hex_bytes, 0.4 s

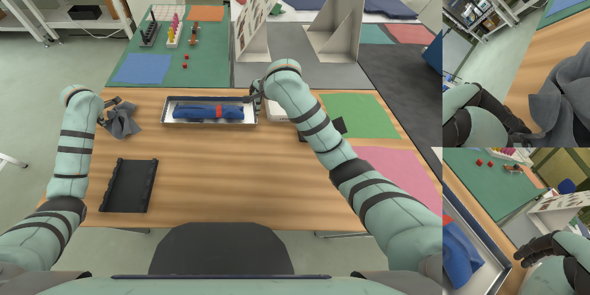R 116 411 429, -1 100 8, -9 -8 99, 74, tips 13 -4 105, 18 82 105, 3 82 105. L -448 491 402, -4 100 3, 81 5 -58, 0, tips 10 -33 105, 16 -42 105, 4 -41 105. Base. Head 0 52. Camera 1348, 0 86 51, 100 0 0

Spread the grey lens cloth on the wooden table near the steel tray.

8008008008008008001388008008008008008008008008007FD7F8799800800800FFF800800800800800800800800800800800800800800
